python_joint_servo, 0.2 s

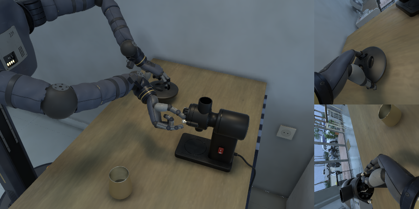R joints 78 1 -101 64 21 -97 -124, 710 -71 165, 98 -18 0, -14 -73 -67, 7, tips 14 31 124, 16 63 125, 6 43 70, -10 41 62, -22 39 56. L joints 94 55 -123 108 -147 49 -91, 570 278 48, 8 1 -100, -99 -9 -8, 88, tips 15 8 124, 23 -95 125, 6 -96 126, -10 -42 56, -22 -42 51. Torso joints 731. Base. Camera 730 -697 717, -12 78 -61, 99 17 1
right.servo_j([1.358, 0.021, -1.763, 1.125, 0.361, -1.698, -2.168])
right.gripper.move(0.007)
right.move_thumb(0.014, 0.031, 0.124)
right.move_index(0.016, 0.063, 0.125)
right.move_middle(0.006, 0.043, 0.070)
right.move_ring(-0.010, 0.041, 0.062)
right.move_little(-0.022, 0.039, 0.056)
left.servo_j([1.642, 0.966, -2.144, 1.879, -2.559, 0.849, -1.594])
left.gripper.move(0.088)
left.move_thumb(0.015, 0.008, 0.124)
left.move_index(0.023, -0.095, 0.125)
left.move_middle(0.006, -0.096, 0.126)
left.move_ring(-0.010, -0.042, 0.056)
left.move_little(-0.022, -0.042, 0.051)
torso.move(0.731)
base.move(0.000, 0.000, 0.000)

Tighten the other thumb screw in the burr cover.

right.servo_j([1.359, -0.031, -1.825, 1.049, 0.350, -1.741, -2.260])
right.move_thumb(0.015, 0.031, 0.124)
right.move_middle(0.006, 0.043, 0.072)
right.move_ring(-0.010, 0.040, 0.065)
right.move_little(-0.022, 0.039, 0.057)
left.gripper.move(0.073)
left.move_thumb(0.015, -0.013, 0.127)
left.move_index(0.024, -0.082, 0.126)
left.move_middle(0.005, -0.089, 0.126)
left.move_ring(-0.011, -0.042, 0.056)
left.move_little(-0.021, -0.041, 0.052)
